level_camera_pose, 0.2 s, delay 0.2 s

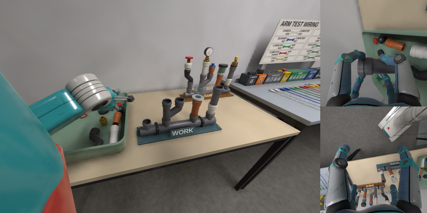R 352 -67 144, 0 100 0, -73 0 68, 126, tips 0 -73 123, 72 0 123, 0 72 123, -72 0 123. L -214 227 394, -25 55 80, 68 69 -26, 46, tips 0 27 122, 33 0 122, 0 -33 122, -27 0 122. Base. Head 43 33. Camera 398, 0 55 84, 100 0 0
R588483286500600500427500568126t500500500i500500500m500500500r500500500 L446557349475555580568569474046t500500500i500500500m500500500r500500500 B500500500 E500500

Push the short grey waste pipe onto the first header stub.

L467556344493535594563574477032t500477489i466500484m500535483r532500482
